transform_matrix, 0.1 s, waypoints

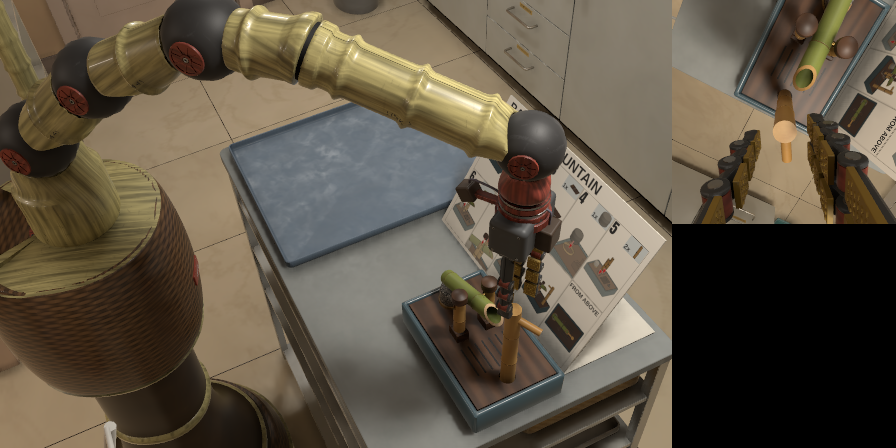R 737 -350 274, -1 0 -100, 67 74 0, 42. Base. Camera 514 -993 1135, -1 70 -72, 99 -10 -12
matrix: -0.744 0.668 -0.006 0.737 0.668 0.744 0.002 -0.350 0.005 -0.003 -1.000 0.274; gripper: 0.042
base: 0.000 0.000 0.000

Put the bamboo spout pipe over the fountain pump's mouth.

matrix: -0.743 0.669 -0.001 0.737 0.669 0.743 0.007 -0.351 0.005 0.005 -1.000 0.258
base: 0.000 0.001 0.000
